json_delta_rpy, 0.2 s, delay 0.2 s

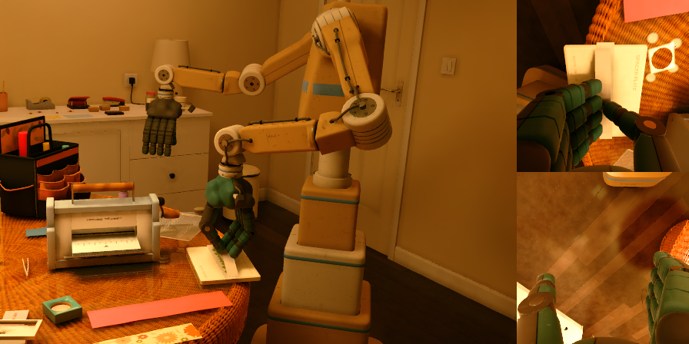R 661 -241 887, 0 0 -100, 0 100 0, 156, tips 0 -96 181, 43 93 184, 14 93 184, -14 93 184, -43 93 184. L 239 485 813, 3 1 -100, 88 47 3, 0, tips 0 14 180, 43 -12 184, 14 -12 184, -14 -12 184, -43 -12 184. Camera -72 1832 1362, 17 -95 -25, -98 -19 6

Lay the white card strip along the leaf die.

{"left": {"position": {"x": -0.3, "y": -0.6, "z": -4.4}}}
